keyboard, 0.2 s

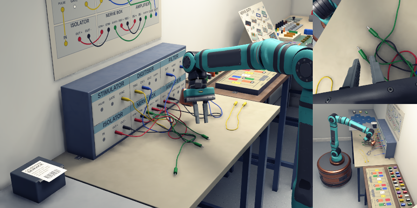R 161 694 1521, 8 89 -44, -98 0 -18, 22. Camera 760, -1 38 93, 100 2 0

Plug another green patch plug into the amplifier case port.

-
